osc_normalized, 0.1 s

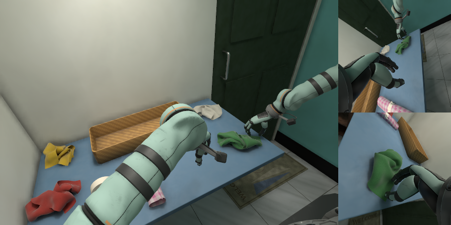R 513 -172 810, 0 0 -100, 63 78 0, 31, tips 13 18 104, 18 62 105, 4 62 105. L 387 198 981, 0 0 -100, -64 77 0, 30, tips 13 -18 105, 18 -61 106, 4 -61 105. Base. Camera 98 397 1370, 77 -30 -56, -42 -91 -8

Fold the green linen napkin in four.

[0.000, 0.000, 0.000, 0.000, 0.000, 0.000, 0.22, 0.000, 0.000, 0.000, 0.000, 0.000, 0.000, 0.000, 0.000, 0.000, 0.000, 0.000, 0.000, 0.000, 0.000, 0.000, 0.26, 0.000, 0.000, 0.000, 0.000, 0.000, 0.000, 0.000, 0.000, 0.000, 0.000, 0.000, 0.000]
